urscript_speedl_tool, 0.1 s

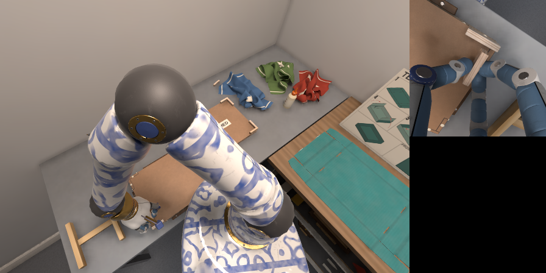R -192 706 80, 14 99 -3, -81 9 -58, 6, tips 0 -15 146, 7 6 145, -7 5 145. Base. Head -6 60. Camera 765, 0 87 50, 100 0 0

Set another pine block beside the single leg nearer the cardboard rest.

speedl(in_tool([-0.021, 0.059, 0.029, -0.12, 0.02, 0.02]), a=5)
rq_move(255)
set_thumb([0.000, 0.000, 0.000])
set_index([0.000, 0.000, 0.000])
set_middle([0.000, 0.000, 0.000])
set_base([0.000, 0.000, 0.00])
set_head([0.00, 0.00])
